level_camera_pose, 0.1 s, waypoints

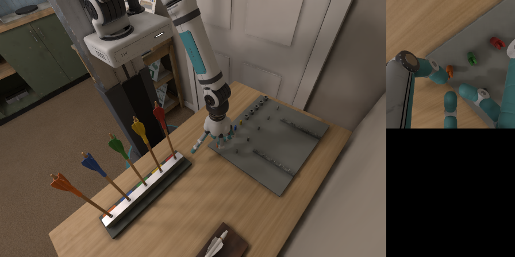R 28 665 488, 0 100 0, 72 0 -70, 22, tips 0 -19 132, 112 -36 130, 12 15 133, -11 15 133, -111 -36 131. Base. Camera 718, -9 76 64, 99 11 0
R507666372500600500572500430022t500500500i500500500m500500500r500500500l500500500 B500500500

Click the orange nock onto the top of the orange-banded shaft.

R507666372500600501571501429023i501500499r500499500l498499498 B500499500
